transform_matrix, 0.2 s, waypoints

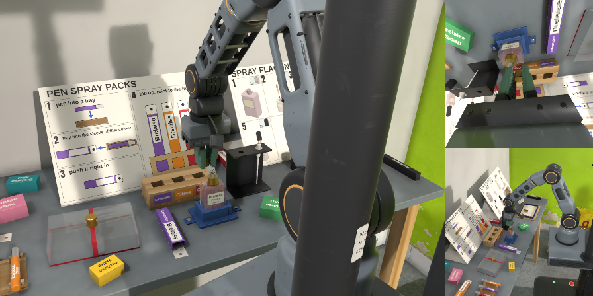R 456 -57 155, 2 0 -100, 19 98 1, 15. Base. Camera -219 390 586, 72 -53 -44, -58 -81 1
matrix: -0.981 0.193 0.015 0.456 0.193 0.981 0.003 -0.057 -0.014 0.006 -1.000 0.155; gripper: 0.015
base: 0.000 0.000 0.000

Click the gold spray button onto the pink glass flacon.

matrix: -0.981 0.193 0.009 0.449 0.193 0.981 -0.003 -0.071 -0.010 -0.001 -1.000 0.149; gripper: 0.000
